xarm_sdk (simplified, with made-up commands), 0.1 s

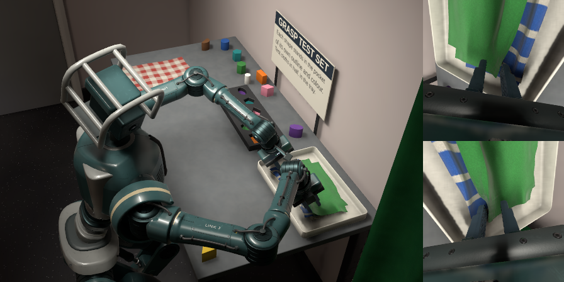R 599 -193 44, 45 -1 -89, 89 -1 45, 26. L 595 3 44, 46 0 -89, -89 -1 -46, 25. Base. Camera -75 -1080 1247, 26 71 -66, 94 -34 0
right.set_servo_cartesian([599.4, -193.2, 44.0, 153.1, 0.2, 89.0])
right.set_gripper_position(199)
left.set_servo_cartesian([595.0, 3.3, 43.6, -152.5, -0.4, -89.4])
left.set_gripper_position(196)
base.move(0.0, 0.0, 0.0)

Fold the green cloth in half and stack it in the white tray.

right.set_servo_cartesian([598.5, -193.5, 45.0, 152.9, 0.1, 89.0])
right.set_gripper_position(202)
left.set_servo_cartesian([594.6, 3.5, 44.4, -152.4, -0.6, -89.4])
left.set_gripper_position(200)
base.move(0.0, 0.1, 0.0)
